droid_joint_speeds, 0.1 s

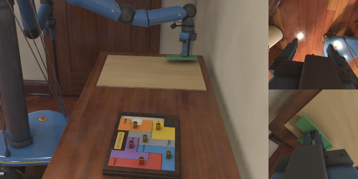R joints 27 58 41 0 -99 39, 654 -515 801, 0 0 -100, -91 -40 0, 15. L joints 48 4 111 0 -115 -48, 325 486 693, 0 0 -100, 0 -100 0, 94. Torso joints 512. Base. Camera -593 -1743 1424, 54 72 -44, 81 -59 2

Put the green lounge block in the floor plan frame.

[0.19, -0.10, 0.45, 0.00, -0.34, 0.40, 1.00, 0.00, 0.00, 0.00, 0.00, 0.00, 0.00, 0.00, -0.001, 0.000, 0.000, 0.00]
